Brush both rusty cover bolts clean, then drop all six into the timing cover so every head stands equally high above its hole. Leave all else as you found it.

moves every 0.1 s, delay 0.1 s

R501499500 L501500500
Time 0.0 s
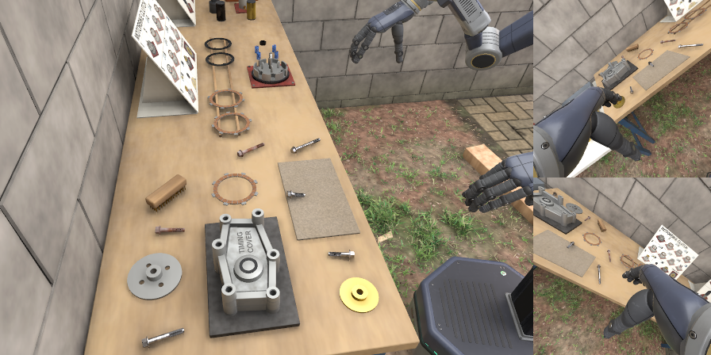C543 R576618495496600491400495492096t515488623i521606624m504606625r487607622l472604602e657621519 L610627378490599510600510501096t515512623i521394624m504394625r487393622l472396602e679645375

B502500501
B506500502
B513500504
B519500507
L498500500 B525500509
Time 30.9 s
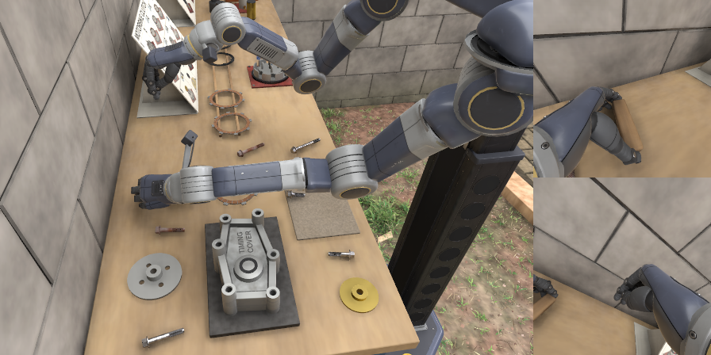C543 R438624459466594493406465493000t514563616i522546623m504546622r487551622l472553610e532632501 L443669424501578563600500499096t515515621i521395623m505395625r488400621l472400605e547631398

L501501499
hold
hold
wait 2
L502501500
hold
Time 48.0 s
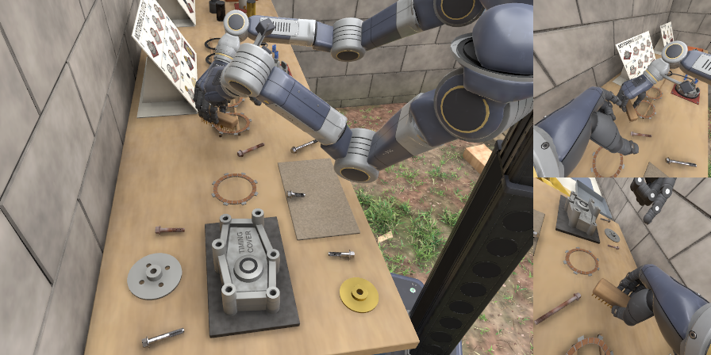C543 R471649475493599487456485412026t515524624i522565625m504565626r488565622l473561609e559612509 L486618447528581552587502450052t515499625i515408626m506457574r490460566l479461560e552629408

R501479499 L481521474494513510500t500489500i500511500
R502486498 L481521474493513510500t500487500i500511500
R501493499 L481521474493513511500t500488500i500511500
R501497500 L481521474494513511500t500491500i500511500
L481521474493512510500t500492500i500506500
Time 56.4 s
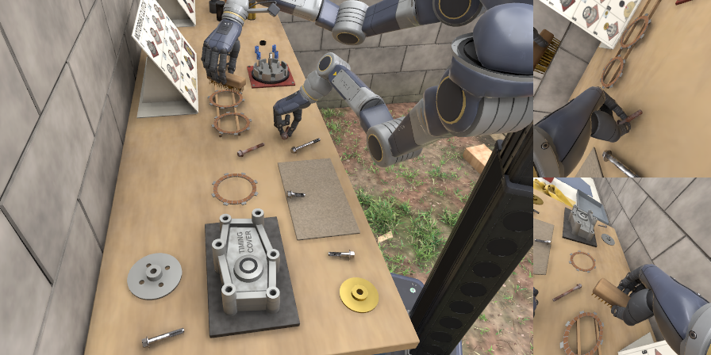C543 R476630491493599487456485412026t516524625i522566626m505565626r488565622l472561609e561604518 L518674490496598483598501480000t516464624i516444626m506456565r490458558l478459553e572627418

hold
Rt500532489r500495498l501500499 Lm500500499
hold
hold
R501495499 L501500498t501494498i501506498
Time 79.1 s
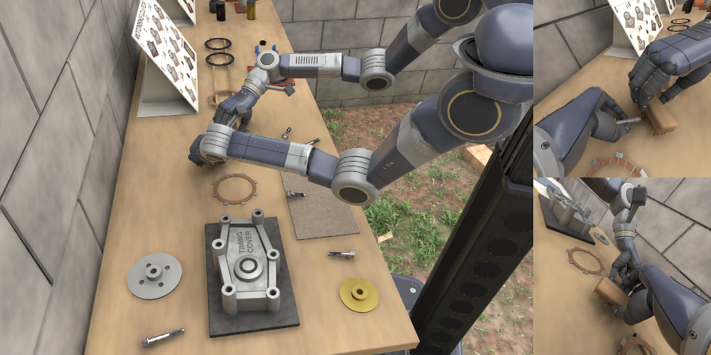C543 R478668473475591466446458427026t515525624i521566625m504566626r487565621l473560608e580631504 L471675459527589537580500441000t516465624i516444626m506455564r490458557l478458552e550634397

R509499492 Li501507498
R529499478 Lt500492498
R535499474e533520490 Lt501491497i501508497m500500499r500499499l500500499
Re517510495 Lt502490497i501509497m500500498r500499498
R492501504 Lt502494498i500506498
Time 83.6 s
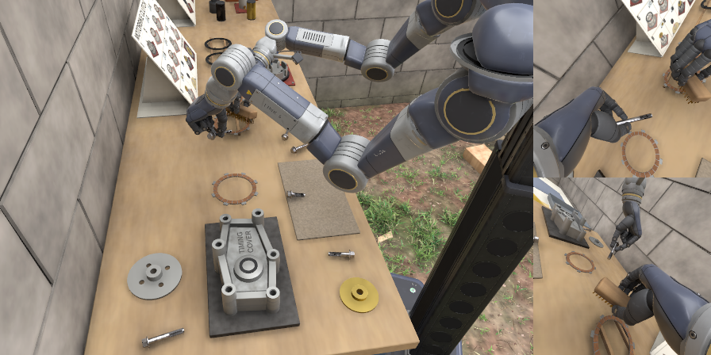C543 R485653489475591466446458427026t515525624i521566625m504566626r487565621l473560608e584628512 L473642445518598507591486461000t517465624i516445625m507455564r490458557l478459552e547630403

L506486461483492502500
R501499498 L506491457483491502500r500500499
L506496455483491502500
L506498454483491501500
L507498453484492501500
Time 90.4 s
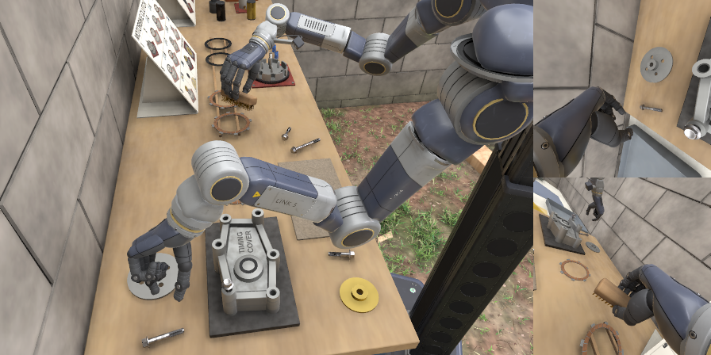C543 R485642488475591466446458427026t514525624i521566625m504566626r487566622l473560608e583625515 L463642337500588452591479463017t516476625i515430625m506456574r490460566l479461560e542635372

L491507492510513496500
L493508492510514496500
L494510493510514496500
L494512494511513496500
L495514495511513496500
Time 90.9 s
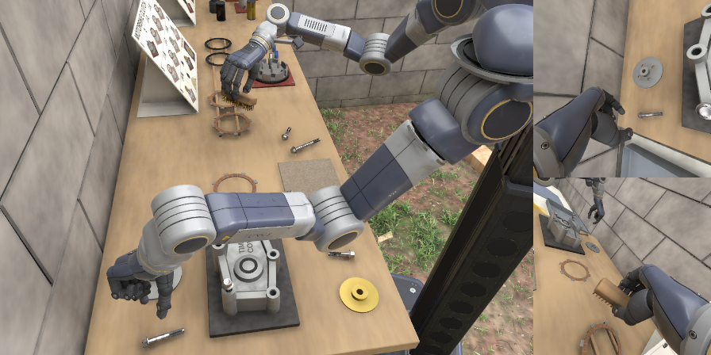C543 R485642488475591466446458427026t514525624i521566626m504566626r487566622l473560608e583625515 L458646334498595470575481437017t516476625i515430625m506456574r490460566l479461560e532629365

L497515495510513496500
L498516496510513496500
L497517496510514496500
L497518496510514496500
L497520496510513496500
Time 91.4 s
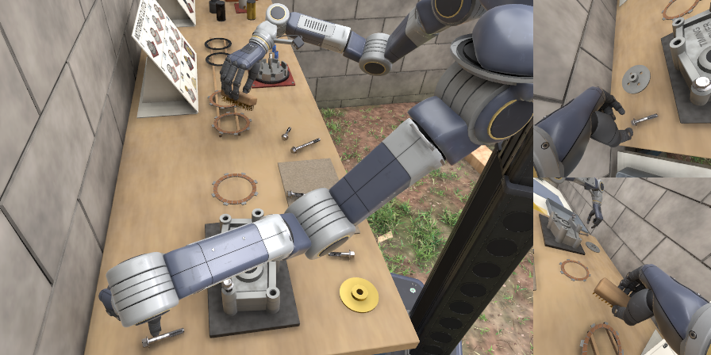C543 R485642488475591466446458427026t514525624i521566626m504566626r487566622l473560608e583625515 L455657332502600491553492415017t516476625i515430625m506456574r490460566l479461559e524619353

L498523497509512496500
L500521499506508497500
L502517500503504499500
L502509501
hold
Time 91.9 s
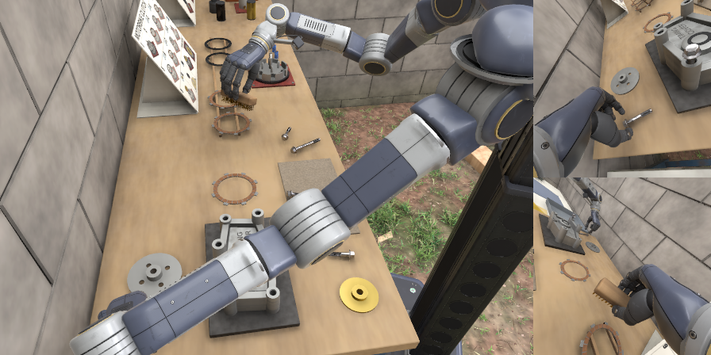C543 R485642488475591466446458427026t514525624i521566626m504566626r487566622l473560608e583625515 L454667331506600503539500408017t516476625i515430625m506456574r490460566l479461559e520610345

L502500502
hold
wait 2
R502499501
hold
R502499501t504530490r500496499 L502498501
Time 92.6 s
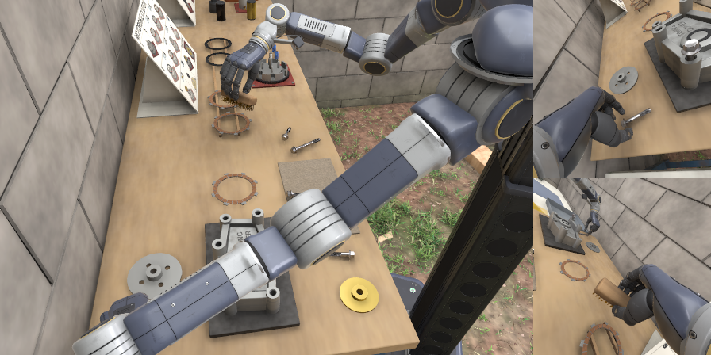C543 R485642488475591466446458427026t514525624i521566626m504566626r487566622l473560608e583625515 L454668331506600503539500408017t516476625i515430625m506456574r490460566l479461559e521610345

hold
hold
hold
L503503502
L504507504
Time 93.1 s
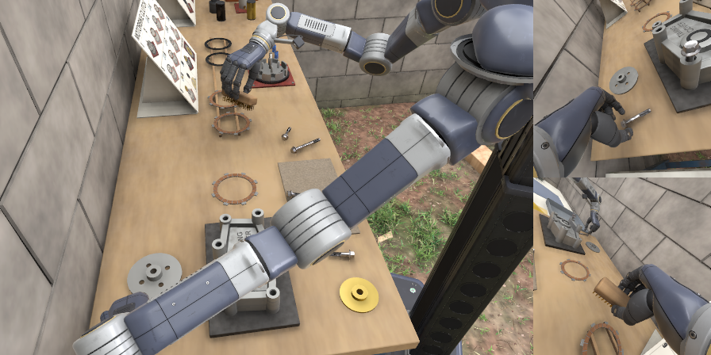C543 R485641488475591466446458427026t516525624i521566626m504565626r487565622l473560608e583625515 L454668331506600503539500408017t516476625i515430625m506456574r490460566l479461559e521611345

L505510507
L505512507
L504511505500499500500
L502508502
hold
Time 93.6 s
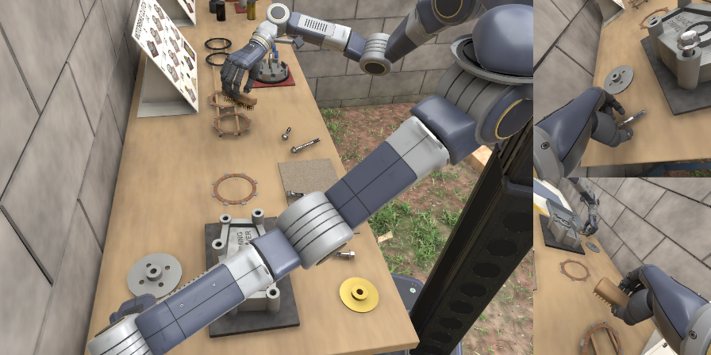C543 R485642488475591466446458427026t516525624i521566626m504565626r487565622l473560608e583625515 L456674334506600503539500408017t516476625i515430625m506456574r490460566l479461560e522614347

Rt501530489r500496499
Lt499500500
hold
Lt499495500i499503500
Lt499494500i499504500
Li500504500
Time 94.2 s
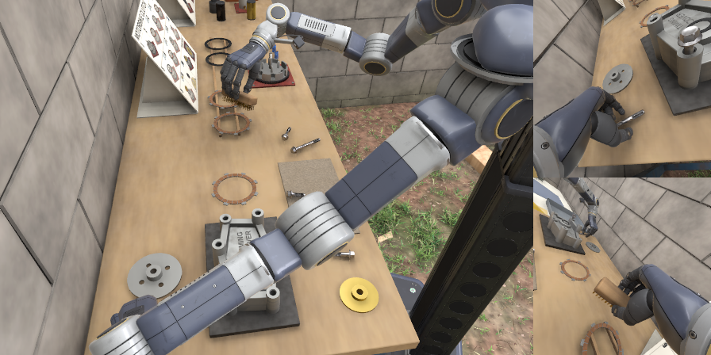C543 R485641488475591466446458427026t515525624i521566626m504565626r487564622l473560608e583625515 L456675334506600503540500408015t515474625i515431625m506456574r490460566l479461560e522614347

Lt500494499i501505500
Lt500494499i501505500
Lt500494499i500505500
Lt500496500i500505500
Lt500497500i500505500
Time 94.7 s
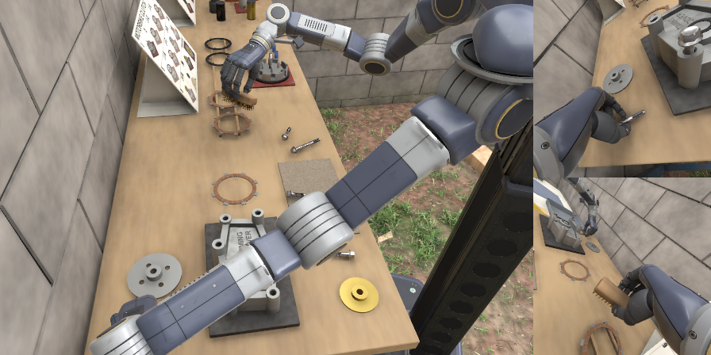C543 R485642489475591466446458427026t515525624i521566626m504565626r487564622l473560608e583625515 L455675334506600503540500408004t515466624i516437626m506456574r490460566l479461560e522614347

Lt500497500i501506500
L502501500t500496500i501506500
Lt500496500i501507499
L502501500t500499499i500504498
Lt500495498i501508497m500500499r500500499l500500499
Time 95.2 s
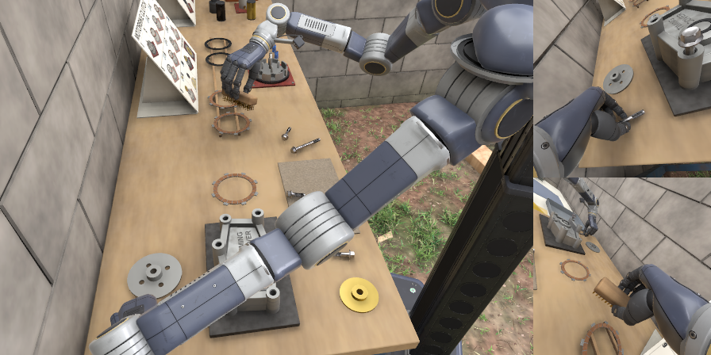C543 R485641489475591466446458427026t515525624i521566626m504565626r487564622l473560608e583625515 L455675334506600503540501408000t515464625i516442626m506456574r490460566l479461560e522614347

Lt501490496i502511496m500500497r500500497l500500497
Lt501488496i502511496l501500497
Lm500500497r500500497
Lm500500497r500500497l501499498
Lm500500497l500500498
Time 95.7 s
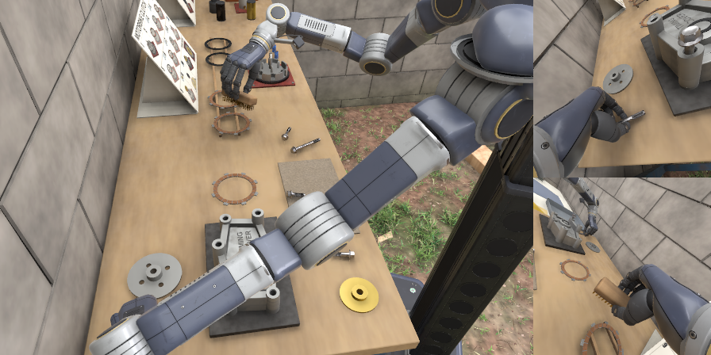C543 R485642489475591466446458427026t515525624i521566626m504565626r487564622l473560608e583625515 L455675334506600503540500408000t515463624i516443625m506456571r491460562l479461557e522614347

Lm500500497r500500497l500500498
Lm500500497r500500497l500500498
hold
Lm500500497r499499498l500499498
hold
Rt500530489 Lm500500497l500499498
Lm500499498r500499499
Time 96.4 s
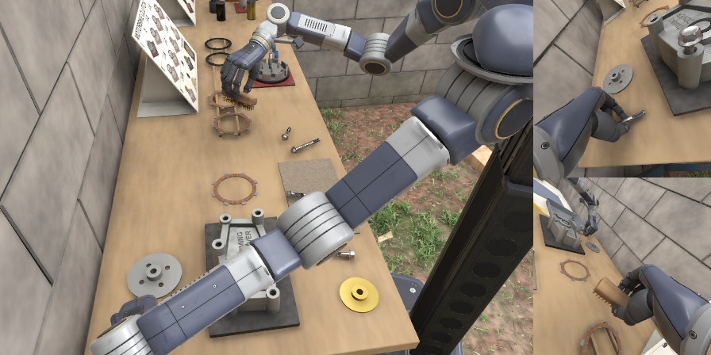C543 R485641489475591466446458427026t515525624i521566626m504565626r487564622l473560608e583625515 L455675334506600503540500408000t515463624i516443625m506456565r490459558l479460552e522614347

R502499501 L502499500
R503497507500502500500 L502492500
R506494514499504500500 L502481501499501501500m500500499r500499499l500499499
R510491526499507501500 L503468508499501504500
R514488537500510501500 L506459516499501507500
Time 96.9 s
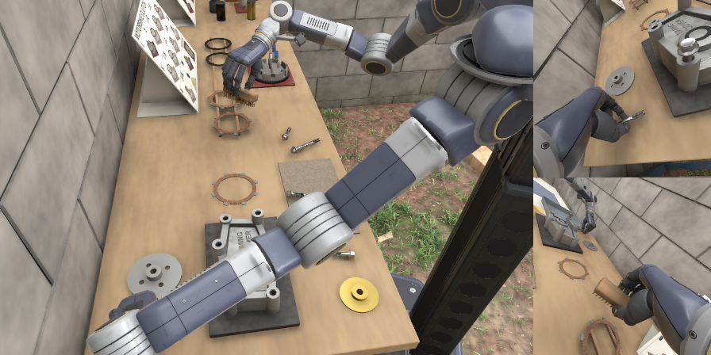C543 R486640493473591467443458430026t515525624i521566626m504565626r487565622l473560608e584625516 L456670334505600502539500408000t515463624i516443625m506455563r490458556l478459551e523615348

R516486543500512500500 L510456524498502511500
R516485545500513500500 L512456531497503514500
R516485544500512500500e515496509 L514460537497503514500
R515487541500511500500e513495509 L514466541497503514500
R511490531500509500500e509497506 L515475545497503515500
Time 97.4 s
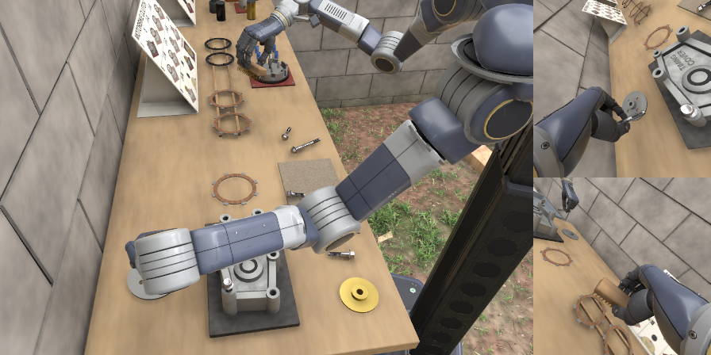C543 R494633517466590474429457445026t515525624i521566626m504565626r487565622l473560608e593625519 L460647350481598497535503406000t515463624i516443625m506455563r490458556l478458550e530627363

R507493519500506500500e505498504 L516483549498503515500
R504496509t501530490r501495498 L517490552498503515500
L517494552498503514500
L517496552498503514500
L516496552497503514500
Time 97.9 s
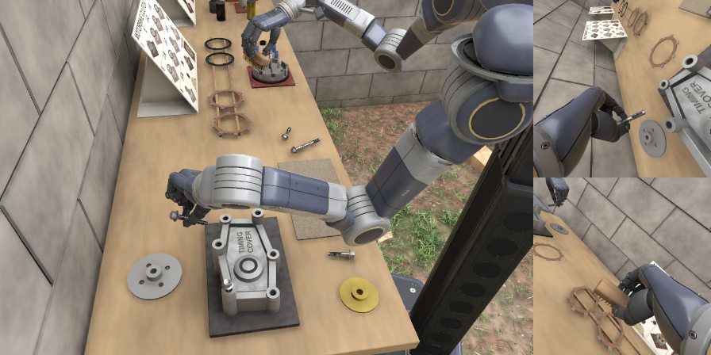C543 R496630525464590476425457450026t515525624i521566626m504565626r487564621l473560608e596624521 L467639378455589493528507404000t515463624i516443625m506455563r490458556l478458551e548639376

L516496552497503514500
L517496551498503515500
L517497551498503515500t502489496r500499500
L516497551497503514500
L516496551497503514500
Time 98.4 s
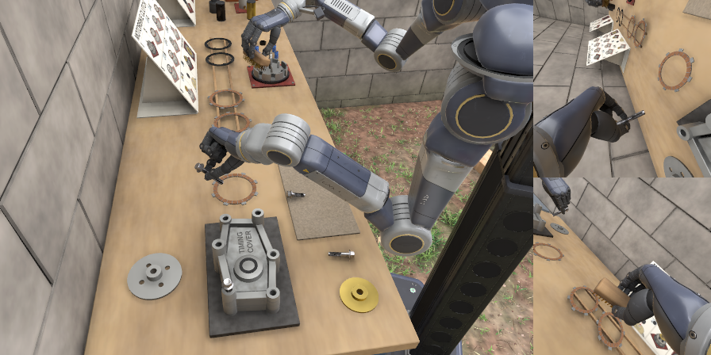C543 R496630525464590476425457450026t515525624i521566625m504565626r487564621l473560608e596624521 L475637408432573491521507402000t515463624i516443625m506455563r490458556l478458550e571645375

L516496551498503515500
L516497552498504515500
L516497552497504515500
L516497551497503515500
L516496551498503515500
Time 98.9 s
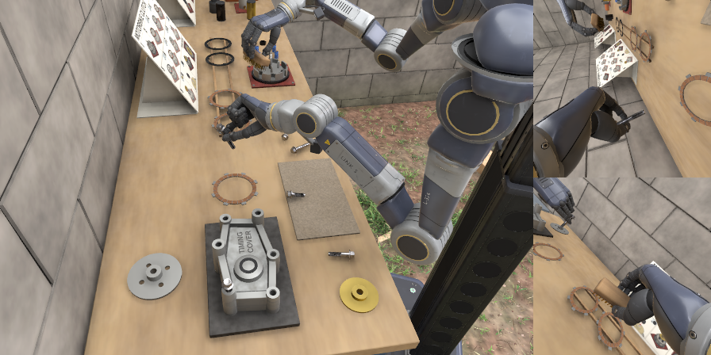C543 R496630525464590476425457450026t515525624i521566625m504565626r487564621l473560608e596624521 L482634437414551491513506401000t516463624i516443625m506455563r490457556l478458550e578646371

L516496551498503515500
L516496550497503514500
L515496549497503514500e492497520
L514497547497503514500
L512497536498502511500
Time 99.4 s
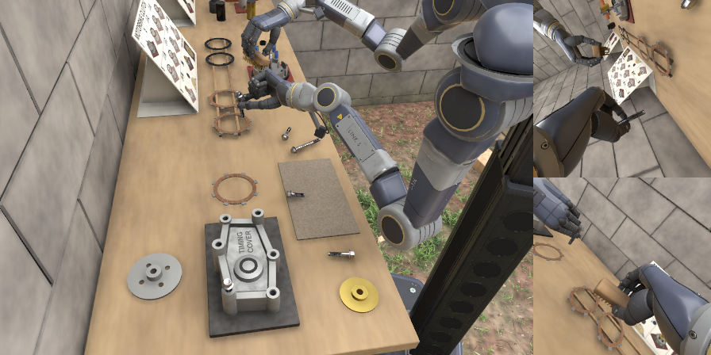C543 R496630525464590476425457450026t515525624i521566625m504565626r487564621l473560608e596624521 L489632466403525494506503400000t516463624i516443625m506455563r490457556l478458550e574645378

L507498522499501507500
L504499510500501504500
hold
L500499498500501500500
L500499498
